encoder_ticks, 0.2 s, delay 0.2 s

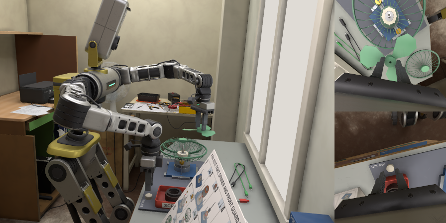R joints 96 69 -116 121 -99 71 -131, 353 -292 61, 0 0 -100, -5 100 0, 28. L joints 100 16 -100 74 -79 86 -81, 512 59 188, 0 0 -100, -67 74 0, 31. Torso joints 389. Base. Camera 544 -1234 579, -14 96 -25, 99 16 4
3140,2838,724,3420,922,2859,561,28,3190,2235,912,2894,1153,3028,1125,31,389,0,0,2048

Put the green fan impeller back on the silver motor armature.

3139,2838,723,3420,921,2858,562,28,3231,2129,935,2933,1193,3039,1269,26,389,0,0,2048
